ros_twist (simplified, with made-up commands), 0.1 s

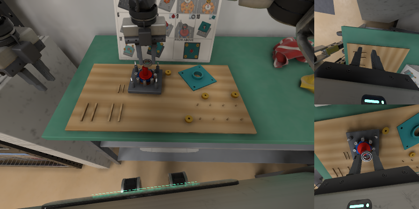R 477 -13 115, -1 0 -100, -3 -100 0, 31. L 398 277 126, 0 0 -100, 97 -25 0, 28. Base. Head -6 56. Camera 111 -7 391, 56 -6 -83, -11 -99 0

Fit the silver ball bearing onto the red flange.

right_twist: {linear: {x: -0.003, y: 0.014, z: -0.014}, angular: {x: 0.00, y: 0.00, z: 0.00}}
right_gripper: {position: 0.000}
left_twist: {linear: {x: 0.000, y: 0.000, z: 0.000}, angular: {x: 0.00, y: 0.00, z: 0.00}}
left_gripper: {position: 0.027}
cmd_vel: {linear: {x: 0.000, y: 0.000}, angular: {z: 0.00}}
head: {pan: 0.00, tilt: 0.00}
